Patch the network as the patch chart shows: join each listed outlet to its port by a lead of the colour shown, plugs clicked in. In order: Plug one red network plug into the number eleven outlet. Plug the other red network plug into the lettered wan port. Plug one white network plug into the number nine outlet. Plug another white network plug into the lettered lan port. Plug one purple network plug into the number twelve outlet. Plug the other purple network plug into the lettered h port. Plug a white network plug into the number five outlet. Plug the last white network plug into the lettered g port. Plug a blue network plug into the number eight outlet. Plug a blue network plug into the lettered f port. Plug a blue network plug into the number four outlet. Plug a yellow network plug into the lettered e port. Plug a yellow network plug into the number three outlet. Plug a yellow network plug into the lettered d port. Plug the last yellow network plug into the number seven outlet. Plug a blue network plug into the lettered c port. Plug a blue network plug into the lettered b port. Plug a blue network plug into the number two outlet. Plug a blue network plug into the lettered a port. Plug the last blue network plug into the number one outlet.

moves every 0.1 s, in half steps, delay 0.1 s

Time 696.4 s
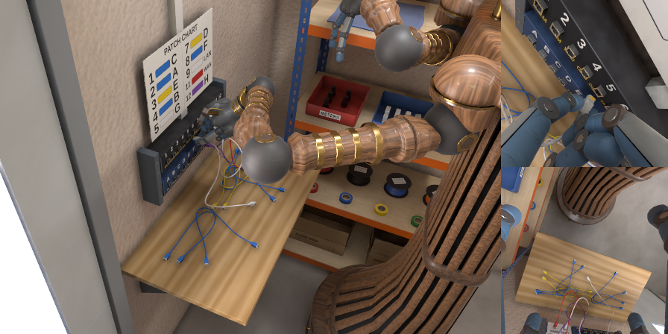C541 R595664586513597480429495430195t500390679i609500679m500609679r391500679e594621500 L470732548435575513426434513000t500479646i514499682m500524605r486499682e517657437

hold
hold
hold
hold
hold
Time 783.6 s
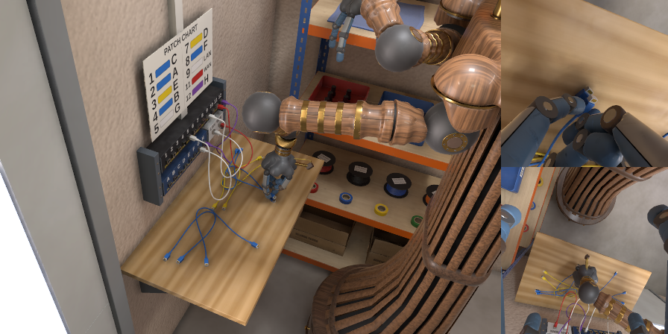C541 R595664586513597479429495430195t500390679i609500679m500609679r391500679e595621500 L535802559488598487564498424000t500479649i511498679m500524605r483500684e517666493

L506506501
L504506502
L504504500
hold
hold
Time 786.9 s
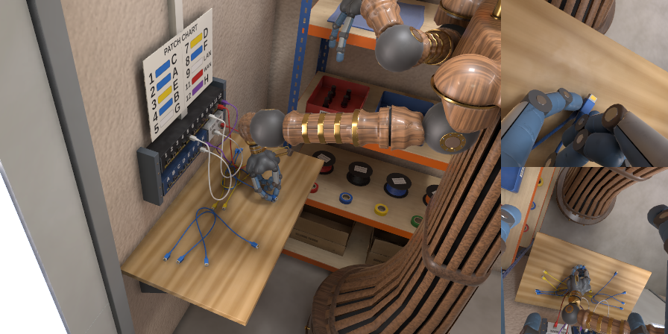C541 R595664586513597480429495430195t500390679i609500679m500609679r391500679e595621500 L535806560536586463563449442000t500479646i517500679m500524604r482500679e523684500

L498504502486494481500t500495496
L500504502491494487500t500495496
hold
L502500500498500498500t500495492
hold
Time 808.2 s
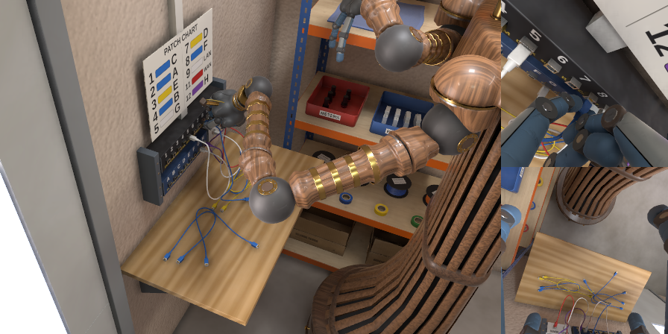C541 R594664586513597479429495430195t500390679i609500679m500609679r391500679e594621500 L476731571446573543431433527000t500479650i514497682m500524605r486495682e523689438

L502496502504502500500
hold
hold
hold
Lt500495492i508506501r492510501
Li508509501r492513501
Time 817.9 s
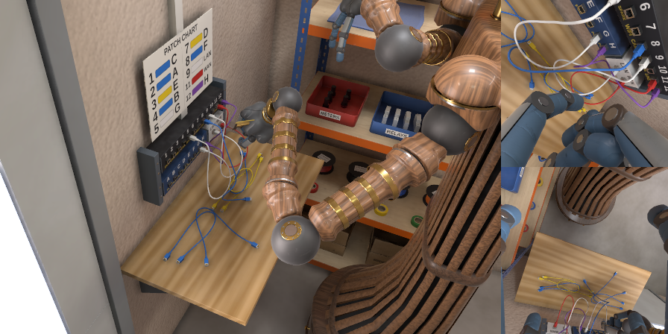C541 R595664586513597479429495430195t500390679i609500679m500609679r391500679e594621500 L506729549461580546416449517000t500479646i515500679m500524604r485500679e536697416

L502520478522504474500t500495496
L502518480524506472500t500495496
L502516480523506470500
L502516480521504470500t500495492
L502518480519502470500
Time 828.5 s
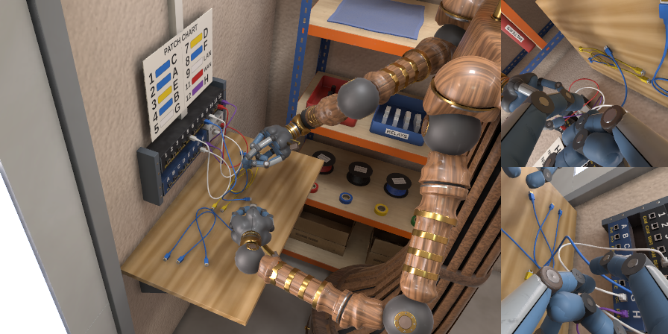C541 R509758548421536450439468573000t500509664i522500679m500475613r478500679e580662509 L515771506504534594499594466000t500479647i515500679m500524605r485500679e602731389

Rt500508492 Lt500495493
Rt500506492
Lt500495494
Rt500505493 Lt500495495
Lt500495496
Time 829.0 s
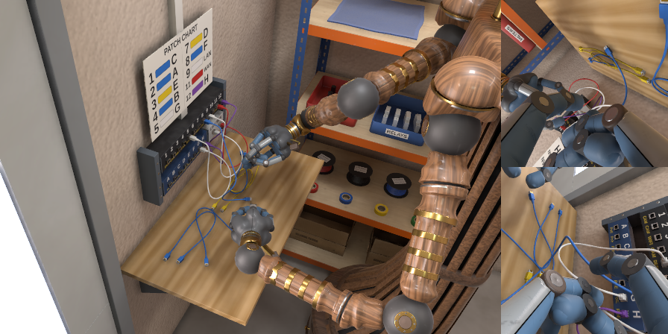C541 R509758548421536450439468573000t500517653i522500679m500476612r478500679e580662509 L515771506504534594499594466000t500479647i515500679m500525604r485500679e602731389

Rt500504496 Lt500495496
Rt500504497
Rt500504498 Lt500495492
Rt500504497
R502498500t500505493 Lt500495492
R494502497t500505493e507506491 Lt500495493
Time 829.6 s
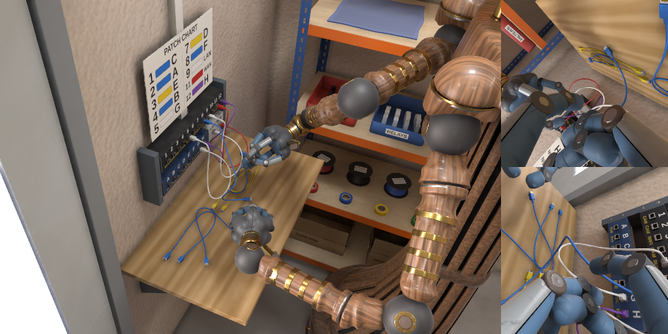C541 R509758548421536450439468573000t500517655i522500679m500477612r478500679e580662509 L515771506504534594499594466000t500479647i515500679m500524605r485500679e602731389

R485506491t500505493e513516487
R476512484e520526480 Lt500495494
R468514481500500500500e526538478 Lt500495495
R470512481e530544477 Lt500495496
R476510484t500504496e528538479 Lt500495496
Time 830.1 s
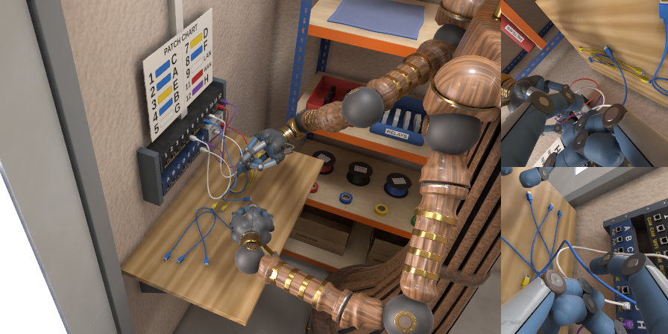C541 R505760546421536450439468573000t500518651i522500679m500477612r478500679e584668505 L515771506504534594499594466000t500479647i515500679m500524604r485500679e602731389

R485508489t500504497e523534486
R491504493e517522488 Lt500495492
Rt500504497e509510493
R500498502t500503498m500498502 Lt500495492
R502498502 Lt500495493
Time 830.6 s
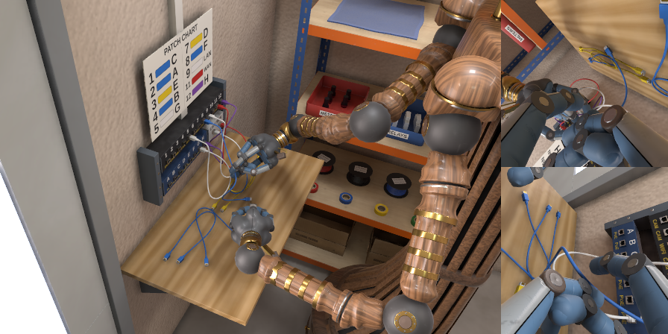C541 R499763542421536450439468573000t500518653i522500679m500476611r478500679e590675501 L515771506504534594499594466000t500479647i515500679m500524605r485500679e602731389

hold
Rt500505493i492500499r508500499 Lt500495494
Lt500495495
Rt500505493i492500499r508500499 Lt500495496
Ri492500499r508500499
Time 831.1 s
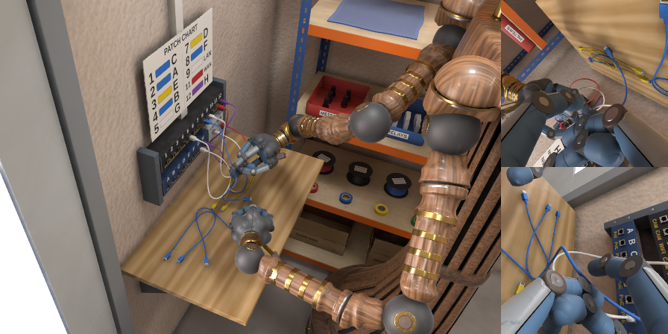C541 R499763542421536450439468573000t500518652i518500678m500477612r482500678e590676501 L515771506504534594499594466000t500479647i515500679m500525604r485500679e602731389

Ri492500498r508500498
Ri492500498r508500498 Lt500495492
Ri494500498r506500498
Rt500504497 Lt500495492
hold
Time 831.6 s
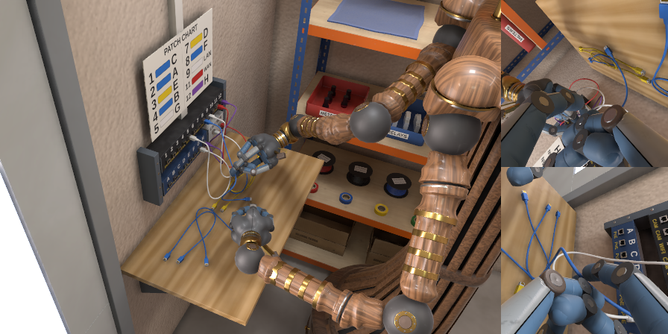C541 R499763542421536450439468573000t500518651i510500678m500476612r490500678e590676501 L515771506504534594499594466000t500479647i515500679m500524605r485500679e602731389

Rt500504498
Lt500495494
Rt500504498 Lt500495495
Lt500495496
Rt500505494 Lt500495496
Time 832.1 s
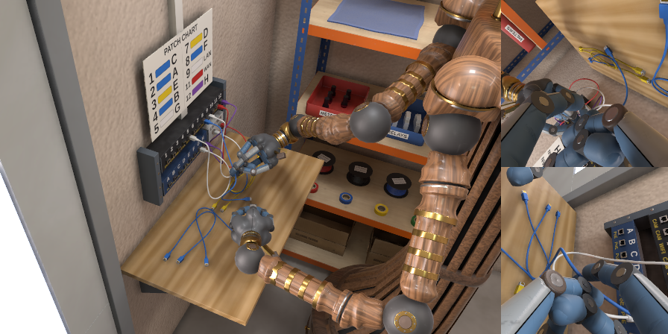C541 R499763542421536450439468573000t500517654i510500678m500477612r491500678e590676501 L515771506504534594499594466000t500479647i515500679m500525604r485500679e602731389

R506492501
R512484501500498500500 Lt500495492
R518474500500496500500t500504495
R524468500500496500500t500504495 Lt500495492
R528458500500496500500 Lt500495493
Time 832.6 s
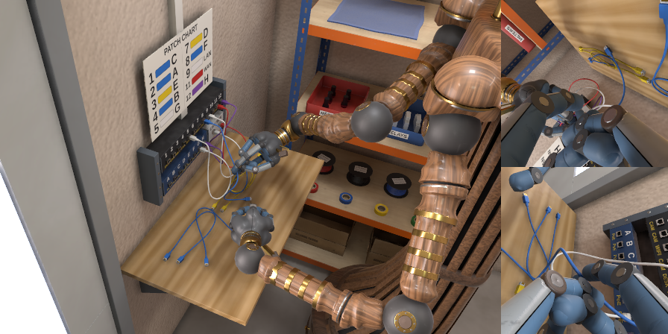C541 R501759542422537449438468572000t500518652i510500678m500477612r491500678e590674500 L515771506504534594499594466000t500479647i515500679m500524605r485500679e602731389

R530452499500496500500t500504496
R528448500498494502500t500504497e505474490 Lt500495494
R524446502498494502500e501474494 Lt500495495
R520446502500494500500t500504498e502474496 Lt500495496
R516444501500494500500e503472494 Lt500495496
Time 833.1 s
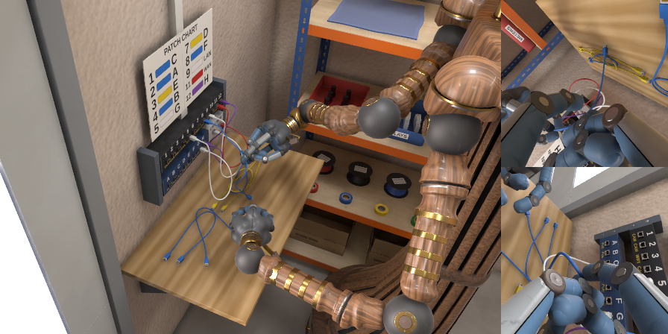C541 R508747541424536446435468569000t500518652i510500678m500476611r491500678e593668496 L515771506504534594499594466000t500479647i515500679m500525604r485500679e602731389

R514442501500494500500t500504497e502470496
R514442501500494500500t500505494 Lt500495492
R514442501498494500500
R514442501498494502500t500505493 Lt500495492
R512448501e502472498 Lt500495493
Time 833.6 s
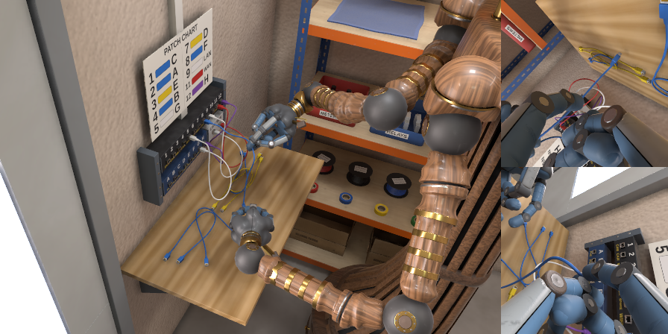C541 R512731541427537442432469566000t500518652i510500678m500477612r491500678e594659494 L515771506504534594499594466000t500479647i515500679m500524605r485500679e602731389

R510456501500496500500
R508468501t500504496 Lt500495494
R508478501 Lt500495495
R506486499498498502500t500504497 Lt500495496
Rt500504497 Lt500495496
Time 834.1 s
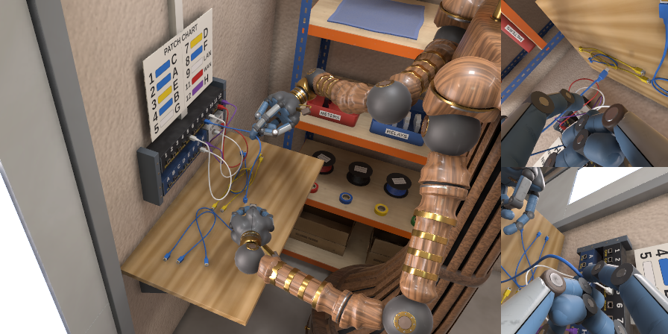C541 R514721541429537440430469564000t500518651i509502678m500476611r490501678e595654493 L515771506504534594499594466000t500479647i515500679m500525604r485500679e602731389

Rt500504497
Rt500503498 Lt500495492
Rt500504497
Rt500505494 Lt500495492
Rt500505493 Lt500495493
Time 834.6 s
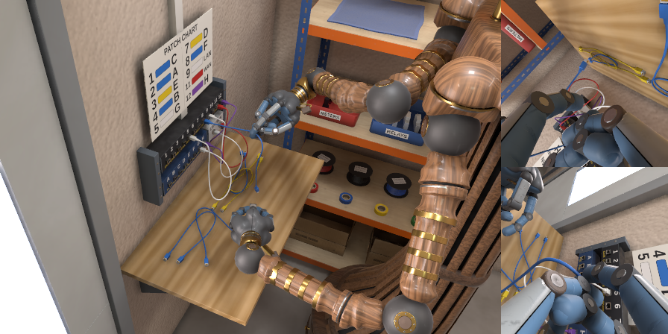C541 R514720541429536440430468564000t500517654i508502677m500477612r489502679e595654494 L515771506504534594499594466000t500479647i515500679m500524605r485500679e602731389

Rt500505493
Lt500495494
Lt500495495
Lt500495496
Rt500504497 Lt500495496
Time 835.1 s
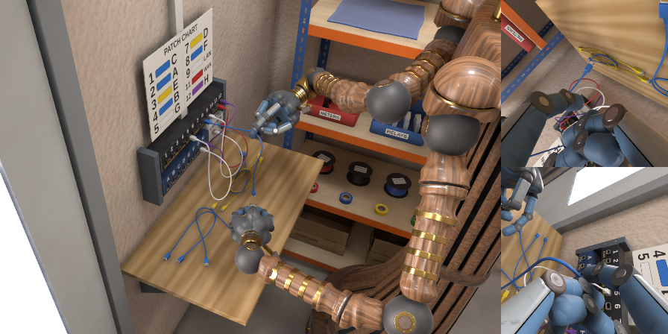C541 R514720541429536440430468564000t500518651i508502677m500476611r489502679e595654494 L515771506504534594499594466000t500479647i515500679m500524604r485500679e602731389

hold
Rt500504497 Lt500495492
Rt500504497
Rt500503498 Lt500495492
Lt500495493
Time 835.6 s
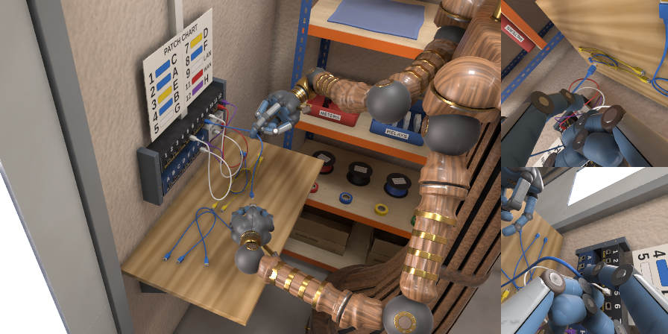C541 R514720541429536440430468564000t500518652i508502677m500476611r489502679e595654494 L515771506504534594499594466000t500479647i515500679m500524605r485500679e602731389

hold
Rt500505493 Lt500495494
Lt500495495
Rt500505493 Lt500495496
hold
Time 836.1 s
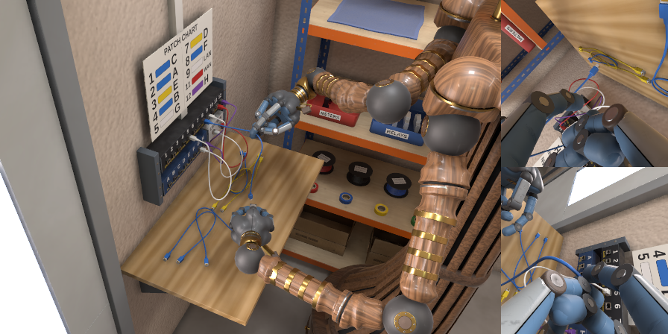C541 R514720541429536440430468564000t500518651i508502677m500476612r489502679e595654494 L515771506504534594499594466000t500479647i515500679m500525604r485500679e602731389

hold
Lt500495492
Rt500504497
Lt500495492
Rt500504497
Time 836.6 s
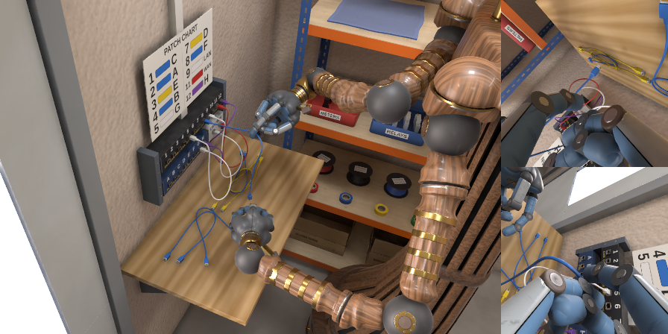C541 R514720541429536440430468564000t500518651i508502677m500476611r489502679e595654494 L515771506504534594499594466000t500479647i515500679m500524605r485500679e602731389

Rt500504497
Rt500504498 Lt500495494
Rt500503498 Lt500495495
Rt500504497 Lt500495496
Rt500505493 Lt500495496
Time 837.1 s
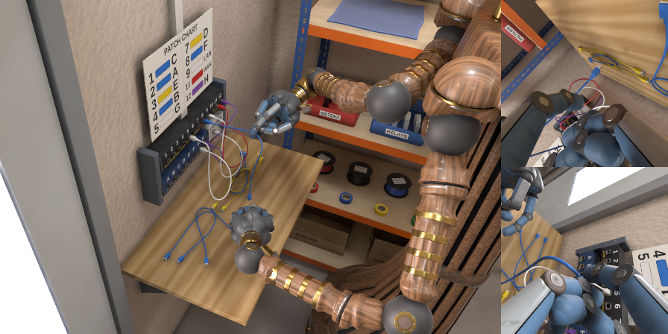C541 R514720541429536440430468564000t500517654i508502677m500476612r489502679e595654494 L515771506504534594499594466000t500479647i515500679m500525604r485500679e602731389

Le492490499
Rt500505493 Lt500495492e481472486
Le470460475
Lt500495492e467458473
Lt500495493e468458475
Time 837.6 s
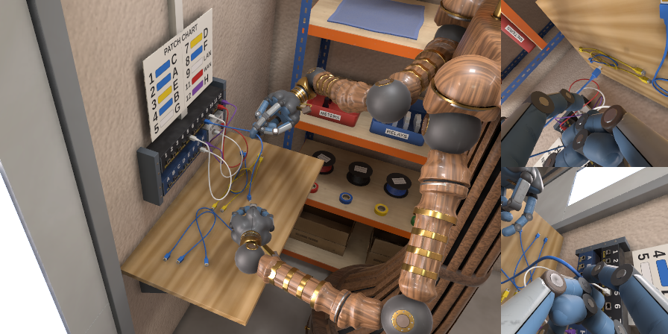C541 R514720541429536440430468564000t500518651i508502677m500476611r489502679e595654494 L515772506504534594499594466000t500479647i515500679m500524605r485500679e599726386

Rt500504497 Le466458479
Lt500495494e466458481
Rt500504497 Lt500495495e467460485
Rt500504497 Lt500495496e467462487
Rt500503498 Lt500495496e467462489
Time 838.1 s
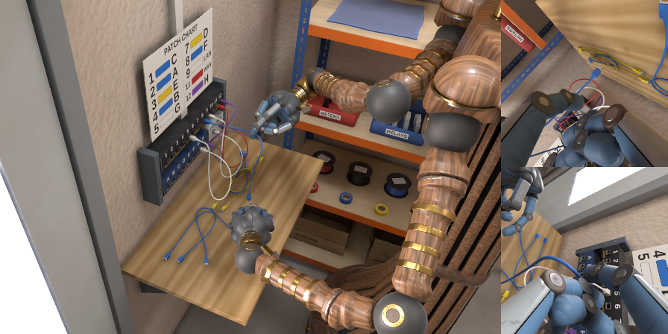C541 R514720541429536440430468564000t500518652i508502677m500476611r489502679e595654494 L515771506505534594499594466000t500479647i515500679m500525604r485500679e590713379

Rt500503498 Le467462491
Rt500504497 Lt500495492e469464493
Rt500505493 Le469464495
Lt500495492e470466497
Rt500505493e507514493 Lt500495493
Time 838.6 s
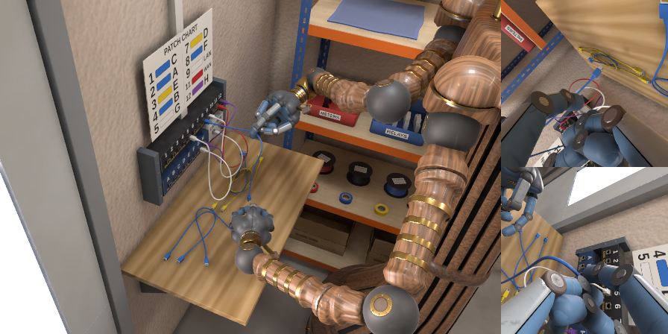C541 R514720541429536440430468564000t500517654i508502677m500477612r489502679e595654494 L515771506504534594499594466000t500479647i515500679m500524605r485500679e581702376

Re517542486 Le490492501
Re523558486 Lt500495494
Re525564488 Lt500495495
Re527564488 Lt500495496
Rt500504497e525562492 Lt500495496
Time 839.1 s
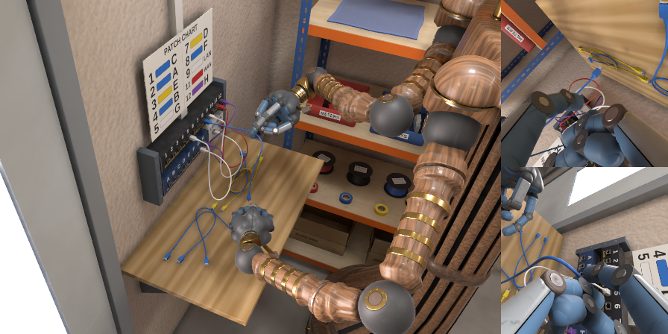C541 R514720541429537440430469564000t500518651i508502677m500476611r489502679e599664491 L515771506504534594499594466000t500479647i515500679m500524604r485500679e579699376

Re526562494
Rt500504497e528564496 Lt500495492
Rt500504498e526562500
Rt500503498e526562502 Lt500495492
Rt500504497e526562504 Lt500495493
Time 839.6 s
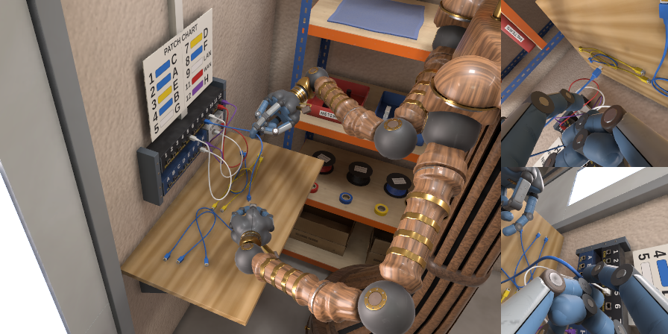C541 R514720541429537440430469564000t500517653i508502677m500476611r489502679e606681490 L515771506504534594499594466000t500479647i515500679m500524605r485500679e579699376

Rt500505493e527562508
Re527562510 Lt500495494
Rt500505493e527562512 Lt500495495
Re525562516 Lt500495496
Re526560518 Lt500495496
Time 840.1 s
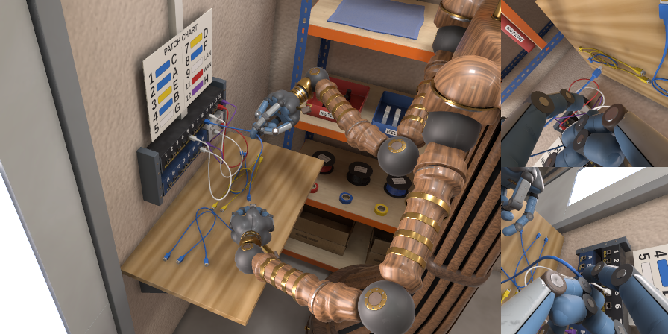C541 R514720541429537440430469564000t500518651i508502677m500476611r489502679e613698492 L515772506504534594499594466000t500479647i515500679m500525604r485500679e579699376

Re526560522
Re526560524 Lt500495492
Rt500504497e526558526
Re525556528 Lt500495492
Rt500504498e525556532 Lt500495493
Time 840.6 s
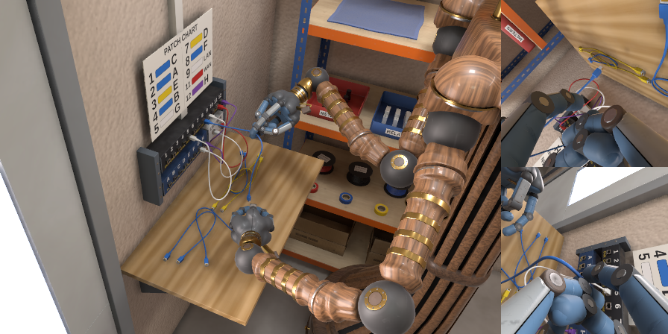C541 R514720541429537440430469564000t500518651i508502677m500476611r489502679e619714498 L515771506504534594499594466000t500479647i515500679m500524605r485500679e579699376

Rt500503498e525556534
Rt500503498e523554536 Lt500495494
Re523554538 Lt500495495
Rt500505493e524552542 Lt500495496
Re522550544
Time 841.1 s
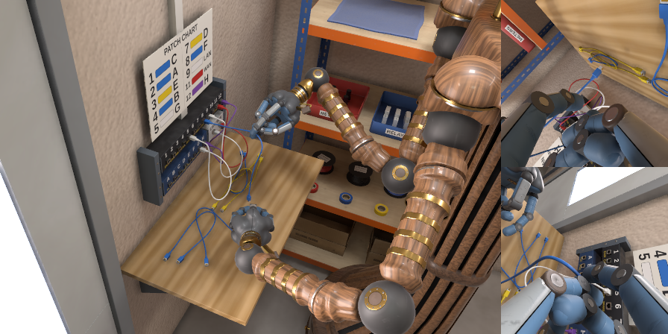C541 R514720541429537440430469564000t500516654i508502677m500476612r489502679e626729508 L515772506504534594499594466000t500479647i515500679m500524604r485500679e579699376

Rt500505493e522548546
Re520546548 Lt500495492
Re521544550
Re519542553 Lt500495492
Re519540555
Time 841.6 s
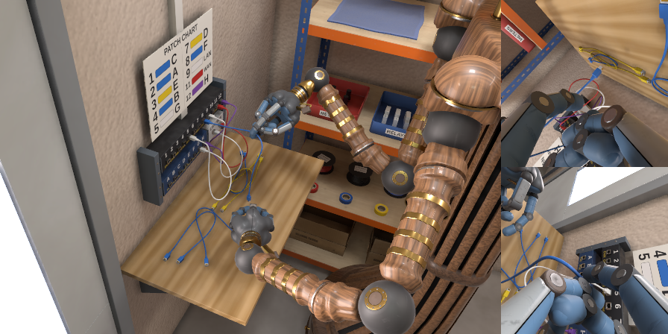C541 R514720541429537440430468564000t500518650i508502677m500476611r489502679e631742521 L515771506504534594499594466000t500479647i515500679m500524605r485500679e579699376

Rt500504497e517538555
Re515536557 Lt500495494
Rt500504497e515534557 Lt500495495
Rt500504498e515530557 Lt500495496
Rt500503498e513526557 Lt500495496
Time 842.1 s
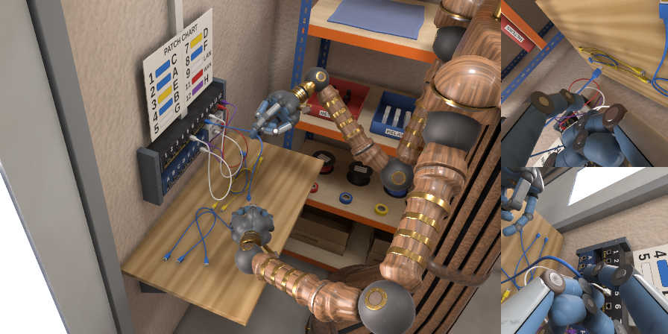C541 R514720541429537440430468564000t500518652i508502677m500476611r489502679e636752536 L515771506504534594499594466000t500479647i515500679m500525604r485500679e579699376

Rt500504497e511524557
Rt500505493e511522555 Lt500495492
Re509518551
Re508516547 Lt500495492
Rt500504495e506512546 Lt500495493
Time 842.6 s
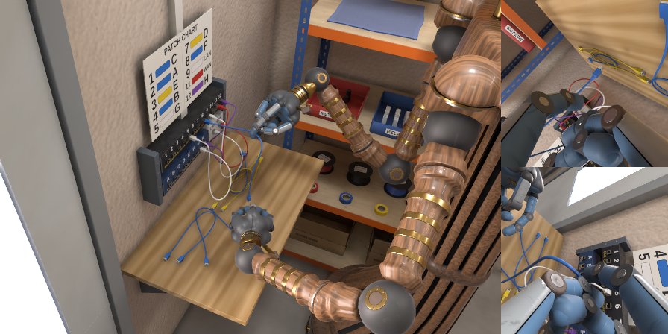C541 R514720541429537440430468564000t500518651i508502677m500476611r489502679e639758551 L515771506504534594499594466000t500479647i515500679m500524605r485500679e579699376

Re506510542
Rt500504496e503508538 Lt500495494
Re503508534 Lt500495495
R506500499t500504497e503506530 Lt500495496
Rt500504497e502504528 Lt500495496
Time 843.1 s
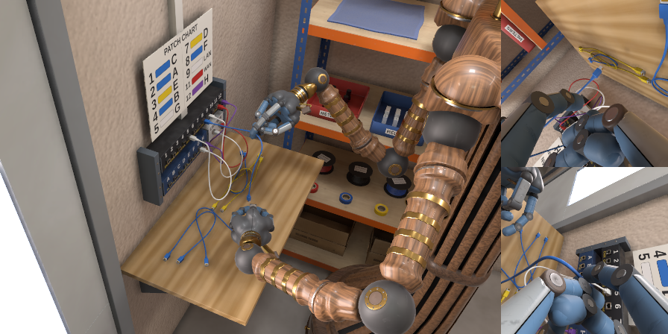C541 R514720541429536440430468564000t500518651i508502677m500476611r489502679e641761561 L515771506504534594499594466000t500479647i515500679m500525604r485500679e579699376

Rt500504498e500504526
R504498502500500500500t500503498e500502522 Lt500495492
R504498502500502500500t500503498e501502516 L503500508498498500500e496502504
R502498504500506500500e505502512 L501502514494496501500t500495492e494502505
R498498504498512500500t500505493 L500504524492494501500t500495493e482494506
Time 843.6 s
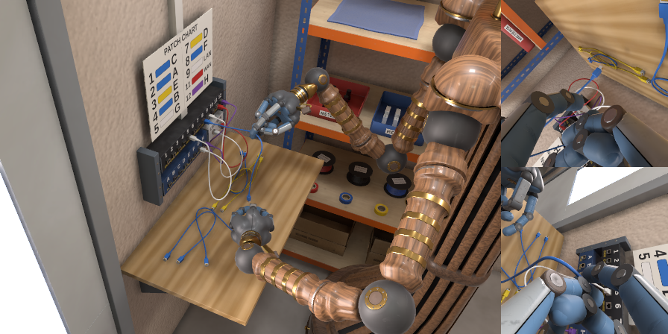C541 R514720541429537440430468564000t500517654i508502677m500476611r489502679e641762568 L515771506504534594499594466000t500479647i515500679m500524605r485500679e579699376

R497496506498516502500 L497506534488492501500e465480509
R495498507500524502500t500505493 L498508540486492499500t500495494
R495500507500528500500 L498504528490494499500t500495495
R498498504500518500500 Lt500495496
Lt500495496
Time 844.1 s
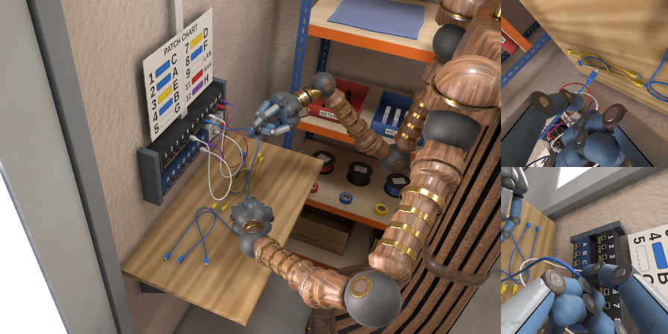C541 R511720543419537454443469576000t500518651i508500677m500476611r490500678e646764571 L513774514499543590502590457000t500479647i515500679m500525604r485500679e570694378

hold
Rt500504497 Lt500495492
hold
Rt500504497 Lt500495492
Rt500503497 Lt500495493
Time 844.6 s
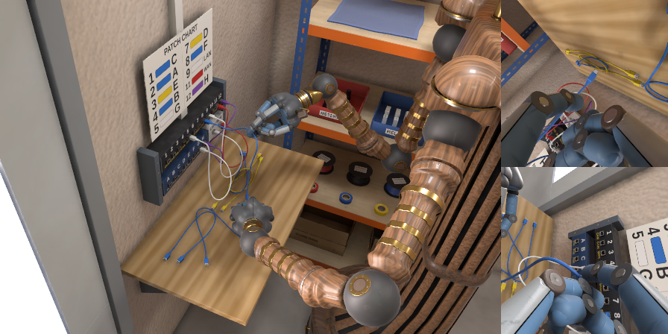C541 R511720543418537456445468577000t500518652i508500677m500476611r490500678e647764571 L513774514498544590502590457000t500479647i515500679m500524605r485500679e570693378

R502498504t500503498
Rt500504497 Lt500495494
R502498502t500505494 Lt500495495
Rt500505493 L502498502t500495496
Lt500495496
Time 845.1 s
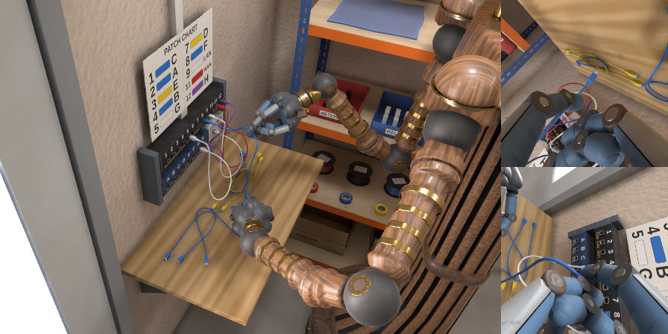C541 R511720543418537456445468577000t500517653i508500677m500476611r490500678e646764571 L513774514498543590502590457000t500479647i515500679m500525604r485500679e570693378

hold
Lt500495492
hold
Lt500495492i508500501r492500501
Rt500504497 Lt500495493
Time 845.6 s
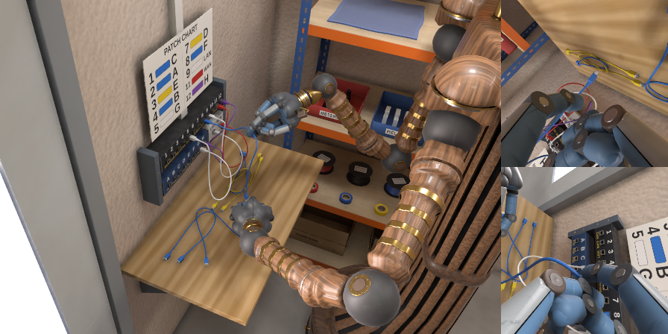C541 R511720543418537456445468577000t500518650i508500677m500476611r490500678e646764571 L513774514498543590502590457000t500479647i515500679m500524605r485500679e570693378

Li506500500r494500500
Rt500504497 Lt500495494
Rt500504497 Lt500495495
Rt500503498
Rt500504497 Lt500495496
Rt500505494 Lt500495496
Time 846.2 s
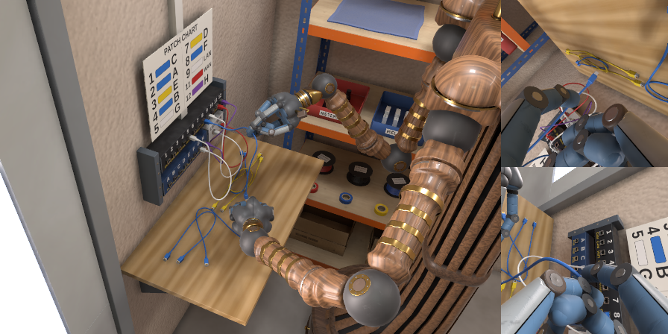C541 R511720543418537456445468577000t500517653i508500677m500476611r490500678e646764571 L513774514498543590502590457000t500479648i522500679m500525604r478500679e570693378

Rt500505493 Lt500495495
Lt500495492
hold
Lt500495492
hold
L502498504498496500500
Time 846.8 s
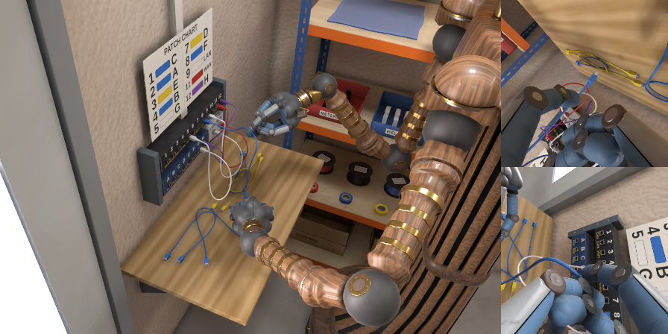C541 R511720543418537456445468577000t500518650i508500677m500476611r490500678e646764571 L513774514498543590502590457000t500479647i522500679m500524605r478500679e570693378

Rt500504497 L503500508498492500500t500495494
L505504516496488498500t500495495
Rt500504497 L506506526492482497500
Rt500503498 L507508534488476495500t500495496
Rt500503498 L508510539485470493500
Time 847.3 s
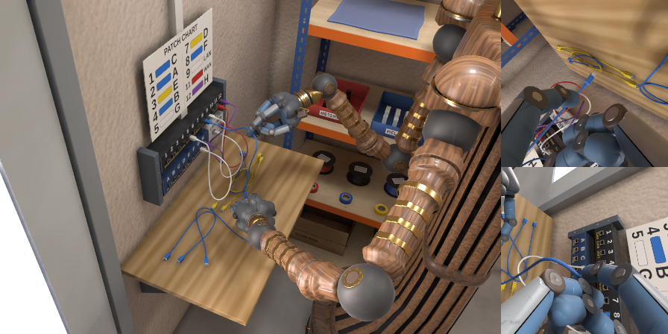C541 R511720543418536456445468577000t500518653i508500677m500476611r490500678e646764571 L513775518489548587509588453000t500479649i522500679m500525604r478500679e567689379

Rt500504497 L508510543485468493500
Rt500505494 L508512543488468495500t500495492
Rt500505493 L506514540488470495500
L503516536488476497500t500495492
L499516534492484499500t500495493e444488567
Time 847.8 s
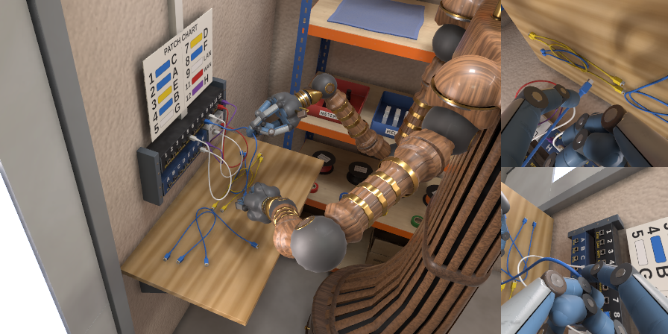C541 R511720543418537456445468577000t500518651i508500677m500476611r490500678e646764571 L514780529469559575528581448000t500479647i522500679m500524605r478500679e543673394

L496516528494490499500e462500552
L496512522496494498500t500495494e477506534
L497508514t500495495e488508521
Rt500504497 L499504508t500495495e493506513
Lt500495496e497502506
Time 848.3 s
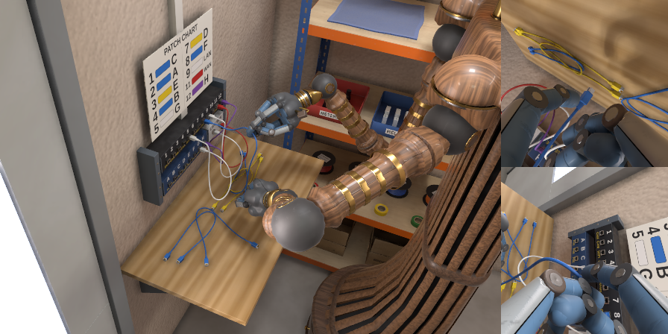C541 R511720543418537456445468577000t500518651i508500677m500476611r490500678e647764571 L512784535464562570533578447000t500479648i522500679m500524604r478500679e534673406

Rt500504497
Rt500503497
Rt500503498 Lt500495492
Rt500504497 L502500504
Rt500505494 L501502506500498500500t500495492
